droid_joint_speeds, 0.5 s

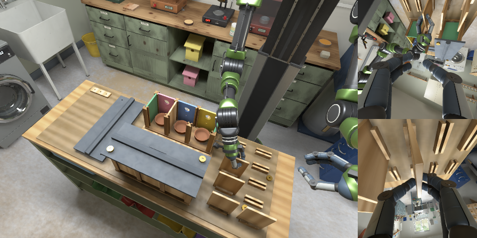R joints -21 17 82 20 -60 -163, 568 79 148, -19 47 -86, -97 -23 9, 3, tips 0 -10 145, 12 10 146, -12 10 146. L joints 20 41 82 54 -103 -161, 635 236 423, -30 -76 -58, 95 -18 -25, 21, tips 0 20 146, 12 -18 146, -12 -19 146. Torso joints 792. Base. Camera 1060 54 936, -53 -33 -78, -56 82 4

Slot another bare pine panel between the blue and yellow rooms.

[0.05, -0.04, 0.39, -0.27, -0.27, 0.43, 1.00, 0.000, 0.000, 0.000, 0.000, 0.000, 0.000, 0.000, 0.000, 0.000, 0.00, 0.00, 0.00, 0.00, 0.00, 0.00, 0.83, 0.000, 0.000, 0.000, 0.000, 0.000, 0.000, 0.000, 0.000, 0.000, 0.000, 0.000, 0.000, 0.000]
